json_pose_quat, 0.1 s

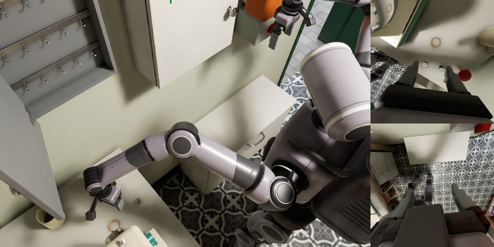R 376 -251 452, 0 0 -100, 0 -100 0, 94. L 452 570 201, -1 0 -100, 94 35 -1, 66. Camera 37 623 1217, 37 -39 -84, -73 -69 0
{"right": {"position": [0.376, -0.251, 0.452], "rotation": [0.000, -1.000, 0.000, 0.000], "gripper": 0.094}, "left": {"position": [0.452, 0.570, 0.201], "rotation": [0.004, -0.572, -0.820, 0.003], "gripper": 0.066}}

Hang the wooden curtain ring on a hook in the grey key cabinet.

{"left": {"position": [0.449, 0.591, 0.155], "rotation": [0.004, -0.618, -0.786, 0.003]}}
